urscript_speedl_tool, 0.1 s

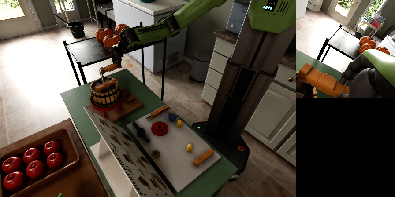R -173 497 809, -13 99 6, -50 -12 86, 16, tips 15 30 124, 24 61 126, 6 62 125, -10 43 55. Base. Camera 771, -1 68 73, 100 2 0

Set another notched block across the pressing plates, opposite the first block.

speedl(in_tool([0.171, 0.029, 0.002, 0.18, 0.16, -0.49]), a=5)
rq_move(251)
set_thumb([0.000, 0.000, 0.000])
set_index([0.000, 0.000, 0.000])
set_middle([0.000, 0.000, 0.000])
set_ring([0.000, 0.000, 0.000])
set_base([0.000, 0.000, 0.00])
